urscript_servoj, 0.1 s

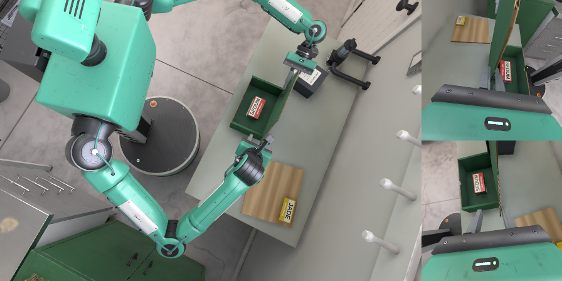R joints 51 36 -44 112 -103 80 -16, 568 -77 180, 17 61 -77, 97 -25 1, 44. L joints 71 43 -71 78 -51 76 -78, 648 160 171, -19 -81 -56, -97 24 -2, 7. Torso joints 673. Base. Camera 432 -272 1046, -4 18 -98, 98 21 0
servoj([0.8923, 0.6305, -0.7736, 1.9622, -1.7948, 1.3938, -0.2870]) # right
rq_move(154) # right
servoj([1.2358, 0.7498, -1.2372, 1.3620, -0.8911, 1.3231, -1.3668]) # left
rq_move(239) # left
set_torso([0.673])
set_base([0.000, 0.000, 0.0000])

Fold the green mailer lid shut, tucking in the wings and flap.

servoj([0.8813, 0.6215, -0.7916, 2.0351, -1.8271, 1.3965, -0.2116]) # right
rq_move(155) # right
servoj([1.2358, 0.7510, -1.2375, 1.3632, -0.8929, 1.3195, -1.3637]) # left
rq_move(255) # left
set_base([0.000, 0.000, 0.0001])
